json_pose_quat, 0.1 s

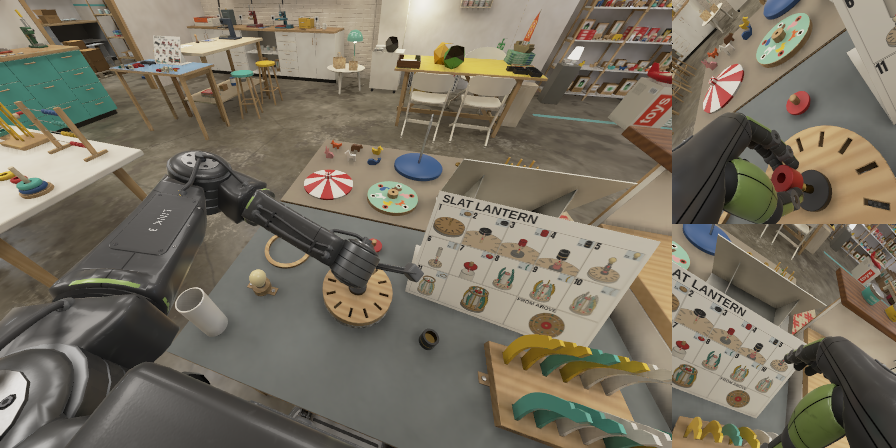R 351 -342 1196, 1 0 -100, 97 -25 1, 96, tips 15 -12 123, 21 106 124, 4 106 125, -13 107 122, -28 104 102. L 414 54 910, 1 2 -100, -99 -10 -1, 19, tips 15 -28 125, 24 -60 126, 6 -64 125, -10 -43 56, -22 -42 51. Base. Head 17 46. Camera 99 22 1410, 67 21 -72, 30 -96 0
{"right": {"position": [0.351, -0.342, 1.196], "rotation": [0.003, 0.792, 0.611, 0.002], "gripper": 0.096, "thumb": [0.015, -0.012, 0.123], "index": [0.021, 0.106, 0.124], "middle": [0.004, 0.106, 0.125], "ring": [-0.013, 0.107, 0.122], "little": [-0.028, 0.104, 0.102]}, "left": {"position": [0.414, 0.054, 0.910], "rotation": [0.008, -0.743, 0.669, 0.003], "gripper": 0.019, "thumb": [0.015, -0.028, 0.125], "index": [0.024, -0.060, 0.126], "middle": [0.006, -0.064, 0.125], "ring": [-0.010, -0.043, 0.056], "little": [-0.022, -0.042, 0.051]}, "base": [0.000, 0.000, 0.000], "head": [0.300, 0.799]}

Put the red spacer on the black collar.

{"left": {"position": [0.415, 0.055, 0.907], "gripper": 0.004, "thumb": [0.016, -0.043, 0.120], "index": [0.022, -0.053, 0.123], "middle": [0.006, -0.056, 0.123], "ring": [-0.011, -0.043, 0.056], "little": [-0.021, -0.041, 0.052]}, "head": [0.298, 0.799]}
